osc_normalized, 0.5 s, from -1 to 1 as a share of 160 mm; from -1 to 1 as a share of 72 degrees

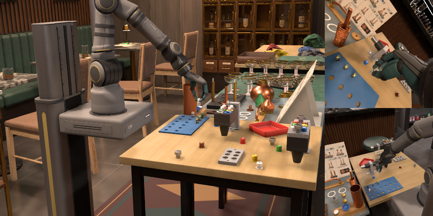R 382 164 111, -1 0 -100, 99 11 -1, 5, tips 13 31 104, 21 48 106, 6 49 106. Base. Camera 857 -1341 488, -38 89 -25, 92 38 -3

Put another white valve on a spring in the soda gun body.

[0.506, -0.522, 0.146, 0.009, 0.002, 0.127, 1.00, 0.000, 0.000, 0.000, 0.000, 0.000, 0.000, 0.000, 0.000, 0.000, 0.000, 0.000, 0.000]
